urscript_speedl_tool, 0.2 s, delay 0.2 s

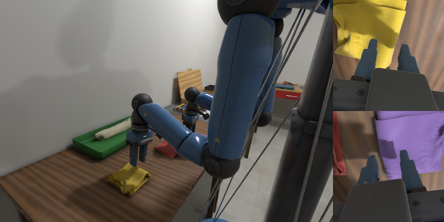R 147 409 847, 7 99 11, 51 -13 85, 36. L -93 399 575, -6 99 -10, 61 12 78, 36. Base. Camera 456, 1 32 95, 100 -4 0

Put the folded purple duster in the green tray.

speedl(in_tool([0.001, -0.010, 0.049, 0.00, 0.00, 0.00]), a=5) # right
rq_move(157) # right
speedl(in_tool([0.000, 0.000, 0.000, 0.00, 0.00, 0.00]), a=5) # left
rq_move(158) # left
set_base([0.000, 0.000, 0.00])
